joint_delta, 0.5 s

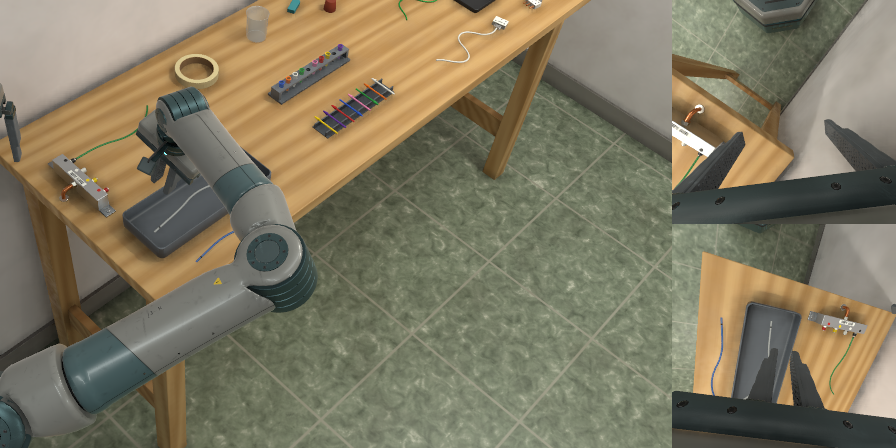R joints -42 118 47 102 110 -69 71, 610 -420 134, 26 17 -95, 60 74 30, 20. L joints 82 -7 -49 52 55 -116 49, 721 -58 68, 0 0 -100, 0 100 0, 128. Torso joints 544. Camera -481 -541 1379, 62 -12 -77, -4 -99 12

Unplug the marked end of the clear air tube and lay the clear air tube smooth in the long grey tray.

done
